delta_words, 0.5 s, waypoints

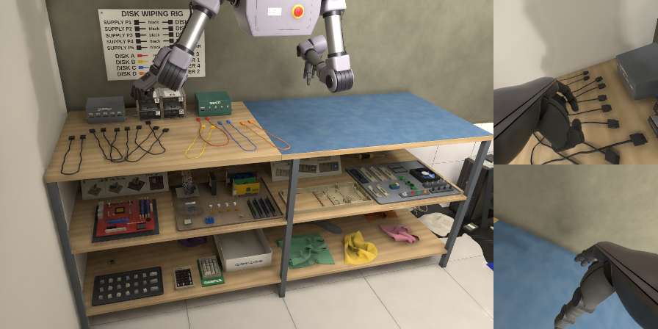R 328 548 1948, 0 100 0, 5 0 100, 96, tips 15 -12 123, 26 105 124, 5 106 125, -16 106 122, -40 102 103. L -441 582 1653, -9 98 15, 82 -2 57, 5, tips 15 -32 108, 22 -61 109, 5 -43 74, -11 -40 66, -27 -37 60. Base. Camera 736, 2 47 88, 100 -3 0

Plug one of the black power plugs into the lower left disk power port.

R right 0 L right 1 down 133 away 71 ccw 1 open 1t500501500i500500500m500500500r500500499l500500500 B500500500
